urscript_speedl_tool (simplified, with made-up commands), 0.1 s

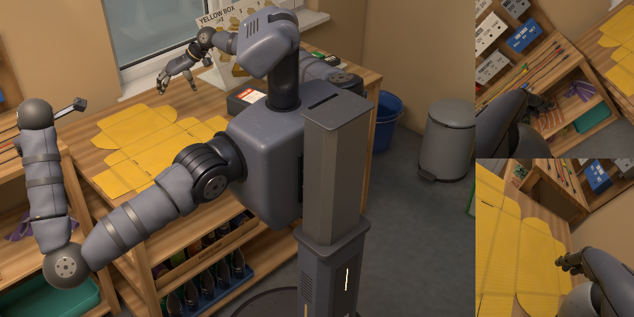R -271 927 1595, -13 98 13, -97 -10 -22, 96, tips 15 -12 123, 21 106 124, 4 106 125, -13 107 122, -28 104 102. L -503 756 985, 0 100 0, 62 0 -78, 96, tips 15 12 123, 21 -106 124, 4 -106 125, -13 -107 122, -28 -104 102. Base. Camera 1064, -4 62 79, 100 6 0

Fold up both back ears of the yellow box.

right: speedl(in_tool([-0.002, -0.102, 0.043, 0.03, 0.39, 0.14]), a=5)
right: rq_move(0)
right: set_thumb([0.000, 0.000, 0.000])
right: set_index([0.000, 0.000, 0.000])
right: set_middle([0.000, 0.000, 0.000])
right: set_ring([0.000, 0.000, 0.000])
right: set_little([0.000, 0.000, 0.000])
left: speedl(in_tool([0.000, 0.000, 0.000, 0.00, 0.00, 0.00]), a=5)
left: rq_move(0)
left: set_thumb([0.000, 0.000, 0.000])
left: set_index([0.000, 0.000, 0.000])
left: set_middle([0.000, 0.000, 0.000])
left: set_ring([0.000, 0.000, 0.000])
left: set_little([0.000, 0.000, 0.000])
set_base([0.000, 0.000, 0.00])
